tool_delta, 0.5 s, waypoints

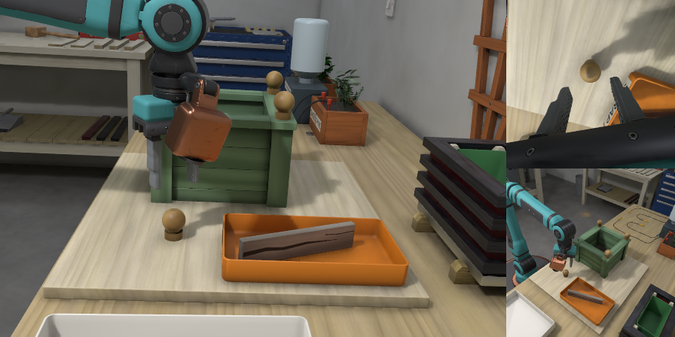R -99 279 747, 0 100 0, 82 0 58, 50. Camera 396, 2 33 94, 100 -6 0

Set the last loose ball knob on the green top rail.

R500499577
